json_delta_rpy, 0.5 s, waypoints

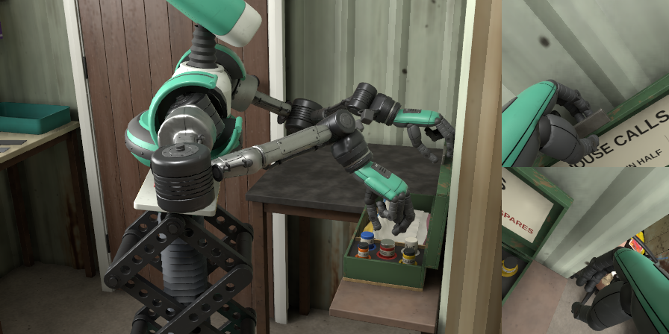R 425 -343 968, 0 0 -100, 93 -38 0, 22, tips 15 29 124, 24 65 126, 7 65 126, -10 40 66, -21 39 59. L 595 -100 1026, 48 -17 -86, -81 29 -50, 21, tips 15 -29 124, 24 -65 125, 7 -65 125, -10 -40 66, -21 -39 60. Base. Camera 188 -1410 1487, -2 94 -34, 100 1 -3

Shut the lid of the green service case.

{"right": {"position": {"x": 0.2, "y": -0.3, "z": 0.3}, "rotation": {"roll": -0.3, "pitch": 0.0, "yaw": 0.8}, "thumb": {"thumb_x": 0.4, "thumb_y": 0.1, "thumb_z": -0.1}, "index": {"index_x": 0.5, "index_y": 0.4, "index_z": 0.1}, "middle": {"middle_x": 0.0, "middle_y": 0.2, "middle_z": 0.1}, "ring": {"ring_x": -0.1, "ring_y": 0.0, "ring_z": -0.8}, "little": {"little_x": 0.5, "little_y": 0.2, "little_z": -0.2}}, "left": {"position": {"x": 0.0, "y": 0.0, "z": -2.0}, "rotation": {"roll": 0.0, "pitch": 0.4, "yaw": -0.1}, "grip": 0.16, "thumb": {"thumb_x": 0.0, "thumb_y": -4.0, "thumb_z": 0.0}, "index": {"index_x": 0.0, "index_y": 3.0, "index_z": 0.0}, "middle": {"middle_x": 0.0, "middle_y": 5.0, "middle_z": 0.0}, "ring": {"ring_x": 0.0, "ring_y": 0.0, "ring_z": 0.2}, "little": {"little_x": 0.6, "little_y": -0.2, "little_z": -0.3}}, "base": {"forward": 0.1, "left": 0.0, "turn_left": 0.0}}
